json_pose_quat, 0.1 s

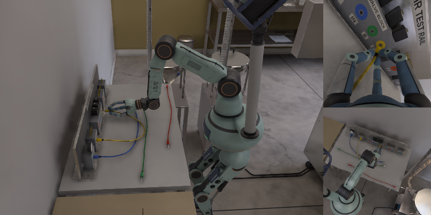R 609 -106 900, 98 0 -21, 11 -87 49, 10, tips 0 -15 147, 11 6 147, -9 6 147. Base. Camera 437 1266 1856, -7 -82 -57, -100 7 2
{"arm": {"position": [0.609, -0.106, 0.900], "rotation": [0.161, 0.753, 0.202, 0.606], "gripper": 0.010, "thumb": [0.000, -0.015, 0.147], "index": [0.011, 0.006, 0.147], "middle": [-0.009, 0.006, 0.147]}, "base": [0.000, 0.000, 0.000]}

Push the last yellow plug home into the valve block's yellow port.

{"arm": {"position": [0.612, -0.106, 0.903], "gripper": 0.000, "thumb": [0.000, -0.004, 0.142], "index": [-0.002, -0.001, 0.140], "middle": [0.001, 0.000, 0.140]}}
